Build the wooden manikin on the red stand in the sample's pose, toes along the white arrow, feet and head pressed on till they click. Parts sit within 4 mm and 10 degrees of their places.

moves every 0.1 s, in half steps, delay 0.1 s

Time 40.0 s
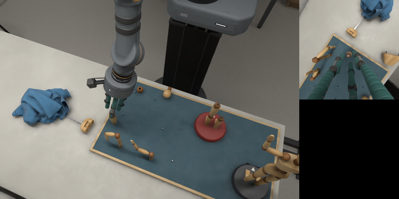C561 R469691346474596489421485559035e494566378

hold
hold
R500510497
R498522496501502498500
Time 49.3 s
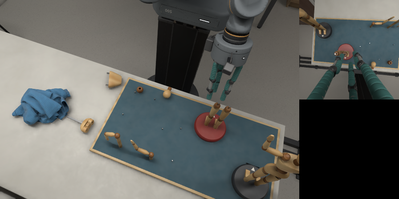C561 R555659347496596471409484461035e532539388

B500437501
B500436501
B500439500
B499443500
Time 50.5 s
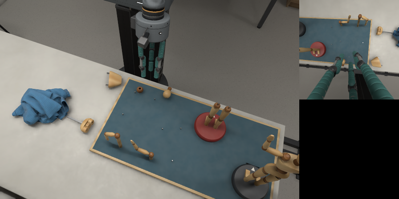C561 R504659367497596471409485461035e481539409

hold
hold
hold
hold
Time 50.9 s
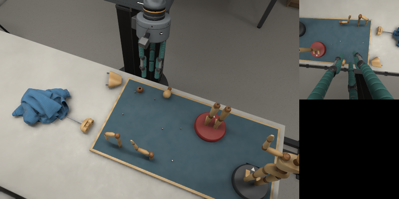C561 R504659367496596471409485461035e481539408

R484510498503510500500
R465520493503522500500
R444530488505540496500
R427536487508554496500
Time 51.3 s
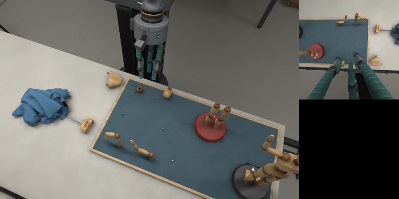C561 R500661367494596473406485468035e481540407

R414540485508568493500
R410542482504580491497
R414538485503584490500
R418536486501584488495
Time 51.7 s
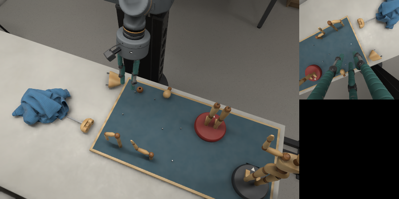C561 R483670363488598482402491517035e475545398

R422534487500584490500
R427532487500584490497
R430530487498586489500
R430530487496584489500e440532490
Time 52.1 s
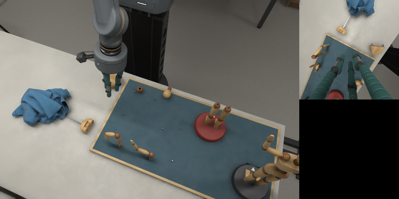C561 R466677360487599492432497573027e465551391

R434530488496582489500e441532495
R436528489496584489495
R437530487496584489500
R438532486494584491496
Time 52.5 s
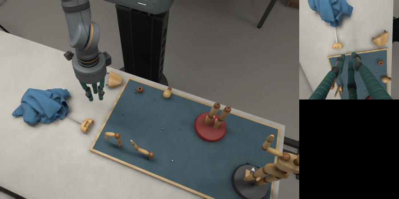C561 R451684358492600496490503599024e452558388

R440532487494584491500
R441532488494584488500
R444534488494584488500e445538503
R445538486494586488500
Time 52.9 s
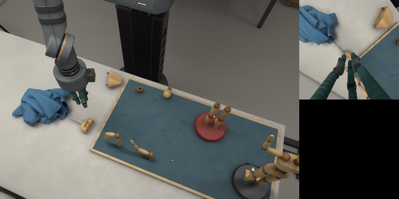C561 R438691355498600497552504585020e440565385

R450542487494584488500
R454546488494582488500
R466550489497572488500
R477550490497558490500
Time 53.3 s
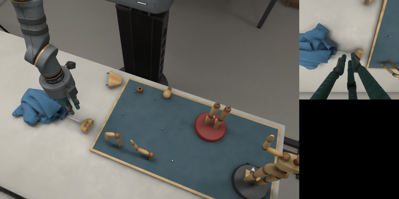C561 R427701352504600493593499536020e429575385

R490540493498534493500
R498530496497512498500
R501520498
R503512500500500500500
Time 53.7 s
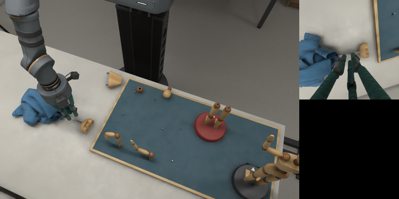C561 R424710350507599490600494508020e425584384

hold
hold
hold
hold
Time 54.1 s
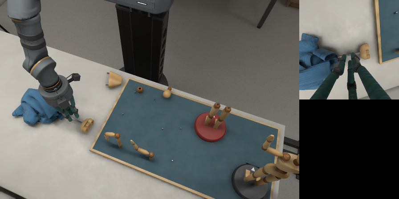C561 R425711350507599490600494508020e425585384

R506512499
R510524500
R510528497
R504526498
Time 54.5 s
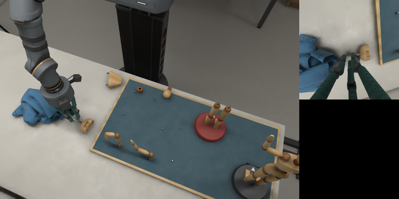C561 R426714350507599490600494508020e426588383

R501520498
R500512497
R500506500
hold
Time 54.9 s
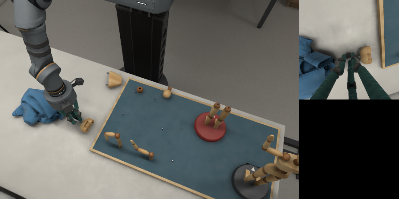C561 R426718350507599490600494508020e426592382

hold
R500498500500498500480
R500500500
hold
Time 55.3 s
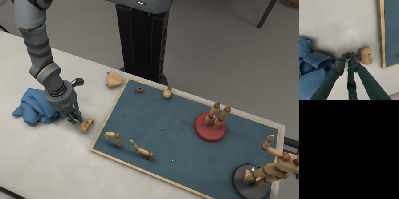C561 R426718350507599490599494508020e426592382

hold
hold
hold
hold
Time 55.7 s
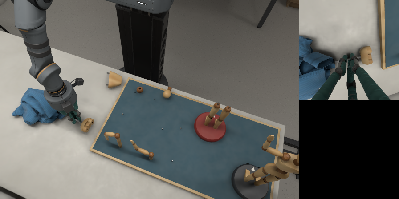C561 R426719350507599491599494509012e426592382

hold
R500490500
R501478498
R507468500504496501500
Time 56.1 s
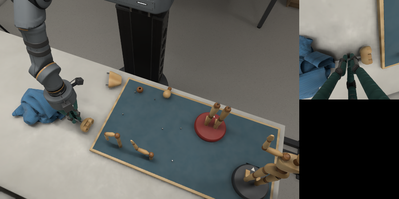C561 R426717350507599490599494509012e426591382

R514460501508490503500
R530454500513482510500
R544450501516476512500e556448462
R558448499517470518500e577456471
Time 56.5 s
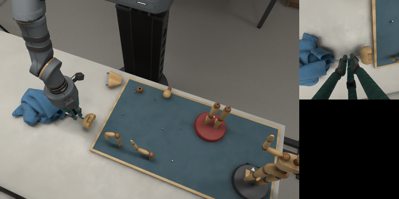C561 R431708350503600497598497518012e430582378

R567448501519466522500
R578442499517458528500
R588440499515450534500
R597436498512446537500
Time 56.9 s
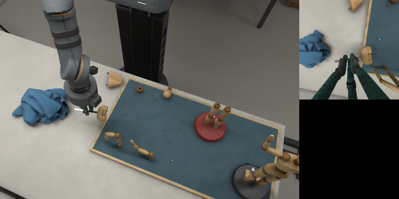C561 R446696350485599507588510546012e449573373

R600438498508446539500
R601440496503444540500
R600442493498444539500
R600442493495444539500
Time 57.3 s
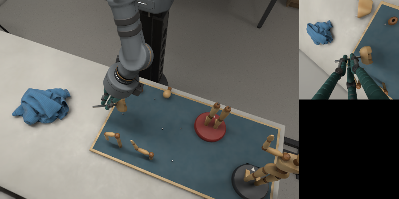C561 R467682349456590498556529577012e479566376

R600444493492448537500
R603444493486448535500e609506558
R603446493485448534500
R603446493481452531500
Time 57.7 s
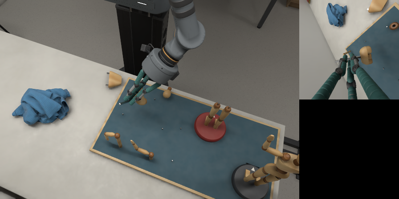C561 R489670347440574470512546588012e505565386

R607446491478454529500
R612448492474458525500
R610450493472462521500
R610450493470466517500
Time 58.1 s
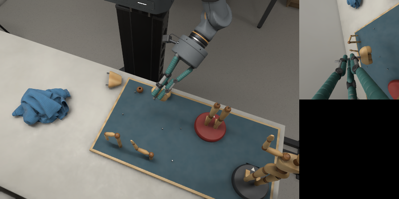C561 R512658345442554439474559577012e523567399

R612452492470470513500
R612456492468476509500
R612458492466480505500
R613460493464482501500
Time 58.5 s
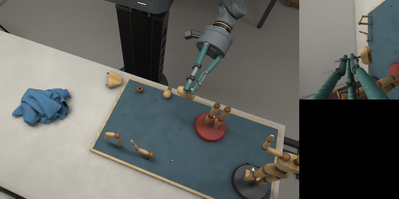C561 R537648344453533418455571554012e538572408

R612464494462484497500
R606476495461488495500e561570516
R594490496462490497500
R561504496471494498500
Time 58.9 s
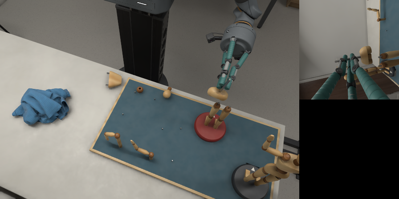C561 R561641343462510408453584528012e552584413

R528516496482496501500
R507524498490498503500
R500526497
R498520499
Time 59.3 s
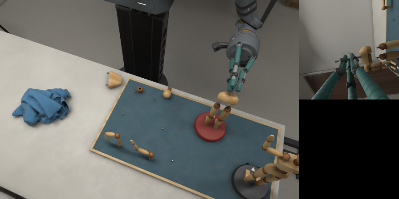C561 R567644343464498407452586516012e560597414

R498512499
hold
R500502500
hold
hold
